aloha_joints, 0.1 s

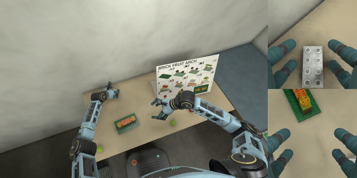R joints 23 49 -37 126 -111 73 -114, 403 -90 950, 15 55 -82, 97 -25 0, 63, tips 19 -40 131, 19 40 131, -19 40 131, -19 -40 131. L joints 46 19 -49 49 -116 42 -119, 668 140 809, 49 -40 -78, -63 -78 0, 46, tips 19 30 131, 19 -32 131, -19 -33 131, -19 33 131. Torso joints 746. Base. Camera 205 72 1708, 44 -8 -89, -24 -97 -3
[0.802, 0.338, -0.861, 0.860, -2.031, 0.731, -2.080, 0.41, 0.019, 0.030, 0.131, 0.019, -0.032, 0.131, -0.019, -0.033, 0.131, -0.019, 0.033, 0.131, 0.398, 0.853, -0.641, 2.192, -1.946, 1.278, -1.982, 0.57, 0.019, -0.040, 0.131, 0.019, 0.040, 0.131, -0.019, 0.040, 0.131, -0.019, -0.040, 0.131, 0.746, 0.000, 0.000, 0.000]

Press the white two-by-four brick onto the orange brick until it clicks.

[0.803, 0.336, -0.862, 0.857, -2.032, 0.729, -2.081, 0.23, 0.019, 0.019, 0.131, 0.019, -0.020, 0.131, -0.019, -0.020, 0.131, -0.019, 0.021, 0.131, 0.398, 0.853, -0.641, 2.192, -1.946, 1.278, -1.982, 0.57, 0.019, -0.040, 0.131, 0.019, 0.041, 0.131, -0.019, 0.039, 0.131, -0.019, -0.040, 0.131, 0.746, 0.000, 0.000, 0.000]
